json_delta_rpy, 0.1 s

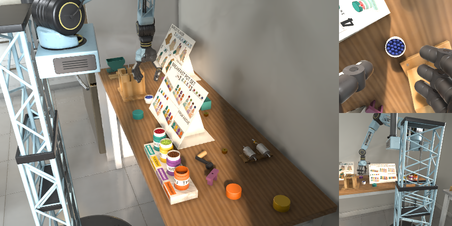R 432 507 159, -1 0 -100, -92 39 1, 66, tips 0 -46 176, 30 43 178, 0 44 178, -30 43 178. Base. Camera 157 -1294 969, 18 85 -50, 97 -23 -3

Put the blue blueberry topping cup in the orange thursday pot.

{"arm": {"position": {"x": 0.4, "y": 1.1, "z": -18.5}, "rotation": {"roll": -0.1, "pitch": -0.3, "yaw": 3.7}}}
